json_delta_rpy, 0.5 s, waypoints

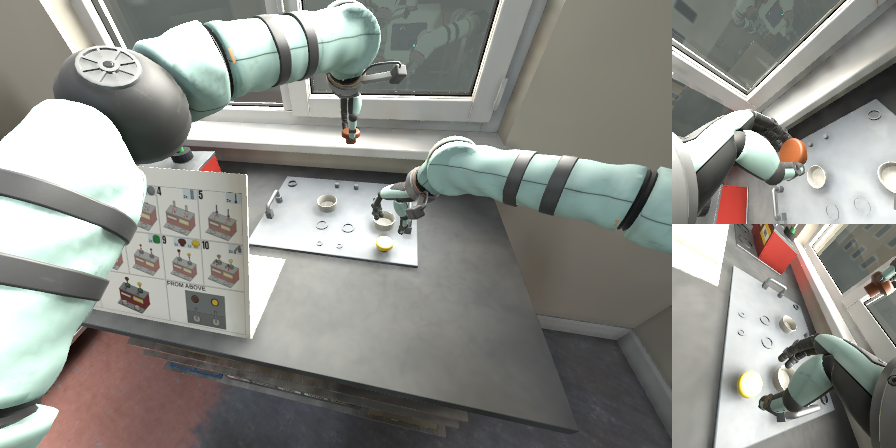R 620 17 92, 0 0 -100, 63 78 0, 52, tips 13 7 105, 20 71 106, 5 71 105. L 722 121 247, 0 -1 -100, -95 -31 0, 30, tips 13 -18 104, 20 -61 105, 5 -60 105. Base. Head 13 31. Camera 191 20 482, 70 19 -68, 22 -97 -5

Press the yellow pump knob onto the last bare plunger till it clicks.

{"right": {"position": {"x": -8.9, "y": 6.0, "z": -29.4}, "rotation": {"roll": 0.1, "pitch": 0.0, "yaw": 4.7}, "thumb": {"thumb_x": 0.1, "thumb_y": -0.3, "thumb_z": 0.0}, "index": {"index_x": 0.0, "index_y": 0.2, "index_z": 0.0}, "middle": {"middle_x": 0.0, "middle_y": 0.7, "middle_z": 0.0}}, "left": {"position": {"x": 0.5, "y": 0.2, "z": 0.2}, "rotation": {"roll": -0.1, "pitch": 0.2, "yaw": 0.1}, "grip": 0.18, "thumb": {"thumb_x": 3.0, "thumb_y": -39.0, "thumb_z": -18.0}, "index": {"index_x": -2.5, "index_y": 22.3, "index_z": -7.2}, "middle": {"middle_x": -0.2, "middle_y": 19.8, "middle_z": -8.3}}, "base": {"forward": 0.8, "left": 0.0, "turn_left": 0.0}}
